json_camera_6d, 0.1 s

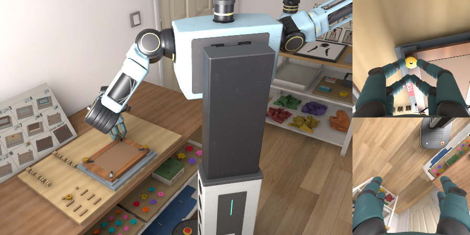R 481 -331 1339, 4 84 55, -99 11 -10, 112, tips 19 -66 131, 19 66 131, -19 66 131, -19 -66 131. L -273 83 1396, 3 83 55, 67 39 -63, 17, tips 19 16 130, 19 -17 130, -19 -6 130, -19 4 129. Base. Camera 904, -4 -83 -55
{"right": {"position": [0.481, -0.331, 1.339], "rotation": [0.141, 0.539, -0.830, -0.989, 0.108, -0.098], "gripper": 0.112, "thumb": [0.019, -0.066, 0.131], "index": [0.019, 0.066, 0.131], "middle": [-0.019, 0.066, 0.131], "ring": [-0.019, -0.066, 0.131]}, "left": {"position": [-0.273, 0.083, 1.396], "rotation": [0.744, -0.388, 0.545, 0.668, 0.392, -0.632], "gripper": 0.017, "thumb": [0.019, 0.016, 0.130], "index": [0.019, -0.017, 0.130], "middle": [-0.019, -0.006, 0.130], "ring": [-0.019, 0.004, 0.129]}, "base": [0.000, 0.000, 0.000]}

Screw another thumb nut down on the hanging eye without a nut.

{"right": {"position": [0.481, -0.331, 1.339], "rotation": [0.141, 0.539, -0.830, -0.989, 0.109, -0.097], "gripper": 0.112, "thumb": [0.019, -0.066, 0.131], "index": [0.019, 0.066, 0.131], "middle": [-0.019, 0.066, 0.131], "ring": [-0.019, -0.066, 0.131]}, "left": {"position": [-0.278, 0.077, 1.406], "rotation": [0.995, -0.082, 0.049, 0.086, 0.545, -0.834], "gripper": 0.003, "thumb": [0.019, 0.001, 0.124], "index": [0.019, 0.007, 0.119], "middle": [-0.019, 0.015, 0.117], "ring": [-0.019, -0.015, 0.117]}, "base": [0.000, 0.000, 0.000]}
